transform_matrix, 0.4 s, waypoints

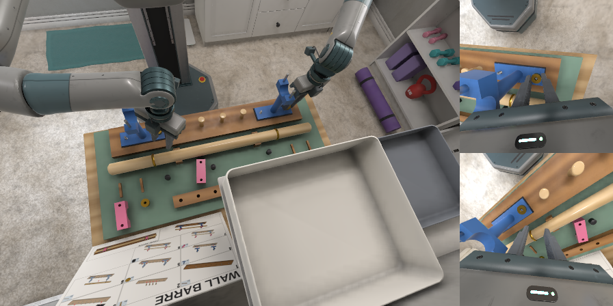R 563 -65 112, 6 -16 -98, 68 73 -8, 42. L 497 431 64, 0 -16 -99, -22 96 -16, 27. Base. Camera 838 16 772, -27 18 -95, 25 96 11
right matrix: -0.727 0.684 0.060 0.563 0.668 0.725 -0.164 -0.065 -0.156 -0.079 -0.985 0.112; gripper: 0.042
left matrix: -0.975 -0.222 -0.005 0.497 -0.218 0.962 -0.162 0.431 0.041 -0.157 -0.987 0.064; gripper: 0.027
base: 0.000 0.000 0.000

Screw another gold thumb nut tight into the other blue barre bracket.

right matrix: -0.921 0.367 0.129 0.622 0.353 0.928 -0.117 -0.086 -0.163 -0.063 -0.985 0.104
left matrix: -0.680 0.733 0.003 0.497 0.722 0.670 -0.174 0.432 -0.130 -0.116 -0.985 0.064; gripper: 0.000
